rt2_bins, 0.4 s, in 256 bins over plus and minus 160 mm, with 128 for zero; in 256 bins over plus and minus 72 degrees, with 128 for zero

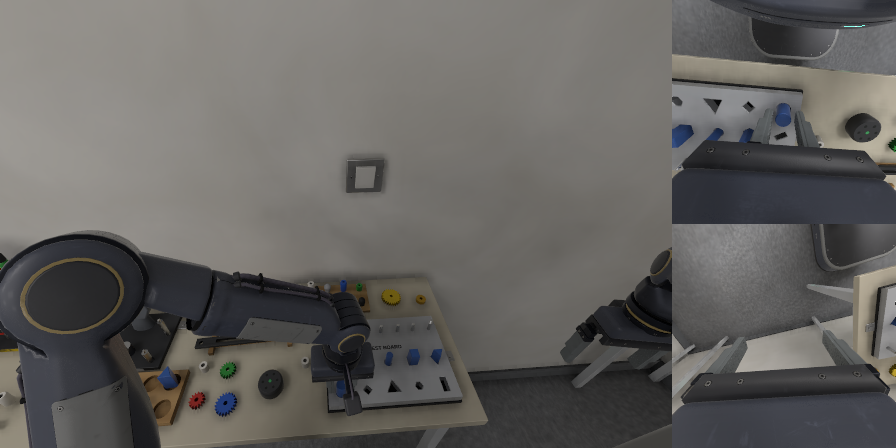R 268 -527 152, 0 0 -100, 19 98 0, 110. L 305 -43 59, 0 0 -100, 3 100 0, 31. Base. Camera 59 -10 659, 79 -7 -60, -9 -100 0

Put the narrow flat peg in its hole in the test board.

0 128 128 128 128 128 128 0 129 178 156 128 128 131 183 128 128 128
